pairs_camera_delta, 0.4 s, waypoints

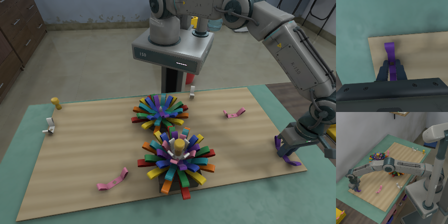R 400 139 605, -3 68 73, -98 12 -15, 17. Base. Camera 545, 4 -67 -74

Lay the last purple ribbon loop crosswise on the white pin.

position x=-5 y=-7 z=-5 rotation rx=-0.1 ry=+1.2 rz=+1.6 grip=-5 | base forward=+0 left=+0 turn_left=+0.0
